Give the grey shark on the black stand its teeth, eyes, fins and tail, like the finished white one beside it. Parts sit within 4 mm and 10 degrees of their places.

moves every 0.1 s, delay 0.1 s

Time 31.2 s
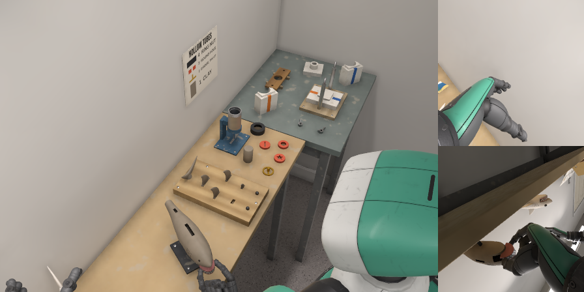C544 R488741385453450573415505448019t515523624i516570625m506545563r490543556l478542551e606743397 L422656333493490599596474504096t515512623i521394624m504394625r487393622l472396602e479734295

R497499506
R497499505
R497499505
R496499505
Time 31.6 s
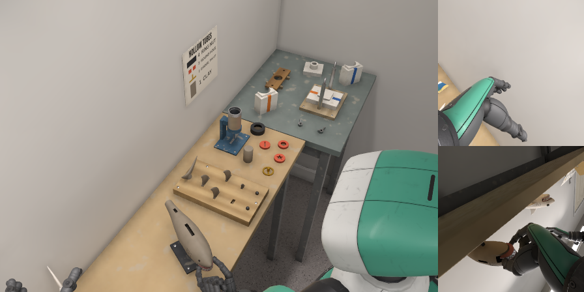C544 R487741387453450573415505448019t515523624i516570625m506545563r490543556l478542551e605743398 L422656333493490599596474504096t515512623i521394624m504394625r487393622l472396602e479734295

R497499506
R497499505
R498500505
R498499504
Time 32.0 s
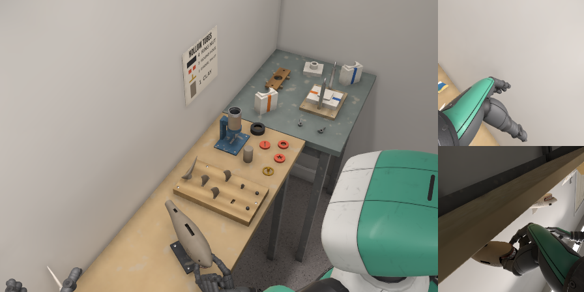C544 R486741389453450573415505448019t515523624i516570625m506545563r490543556l478542551e605742399 L422656333493490599596474504096t515512623i521394624m504394625r487393622l472396602e479734295

R498499504
hold
R500500500
hold
